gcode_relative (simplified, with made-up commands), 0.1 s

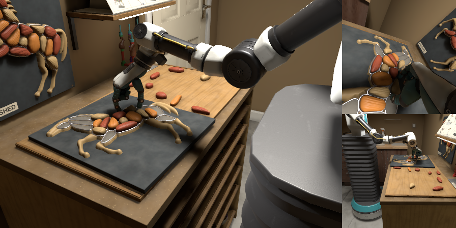R 604 -237 60, 0 0 -100, 66 75 0, 32, tips 15 14 124, 15 79 125, 7 44 74, -10 40 66, -21 39 59. Base. Camera 87 412 471, 43 -77 -47, -88 -48 -1

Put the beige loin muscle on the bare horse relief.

G91 G1 X-0.1 Y0.1 Z-1.9 A0.0 B0.0 C0.0 S32.6
